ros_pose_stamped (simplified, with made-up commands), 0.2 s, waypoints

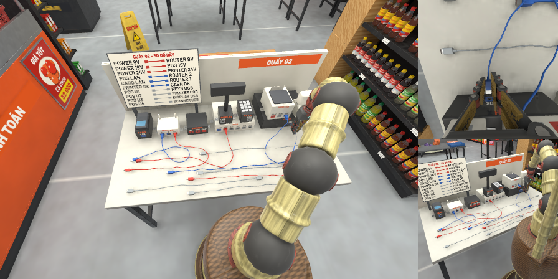R 496 -585 863, 5 -1 -100, 27 96 0, 14. Base. Camera 45 156 1735, 54 -21 -82, -36 -93 0
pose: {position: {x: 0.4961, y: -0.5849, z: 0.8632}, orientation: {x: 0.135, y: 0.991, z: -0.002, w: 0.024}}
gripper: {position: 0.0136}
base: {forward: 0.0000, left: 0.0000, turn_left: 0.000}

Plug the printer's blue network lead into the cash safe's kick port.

pose: {position: {x: 0.5045, y: -0.5866, z: 0.8520}, orientation: {x: 0.135, y: 0.991, z: -0.005, w: 0.026}}
gripper: {position: 0.0000}
base: {forward: 0.0001, left: -0.0001, turn_left: 0.000}
